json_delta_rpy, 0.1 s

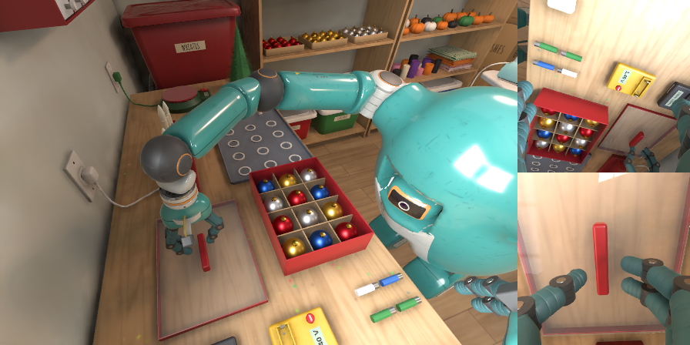R 627 -53 71, 1 0 -100, 100 2 1, 32, tips 0 -25 145, 12 24 147, -12 24 147. L 370 251 221, 9 -24 -97, 95 33 1, 126, tips 0 75 145, 12 -74 147, -12 -74 147. Base. Camera 570 253 534, -20 -70 -69, -95 30 -4

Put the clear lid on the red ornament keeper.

{"right": {"position": {"x": 0.0, "y": 0.0, "z": -0.9}}}
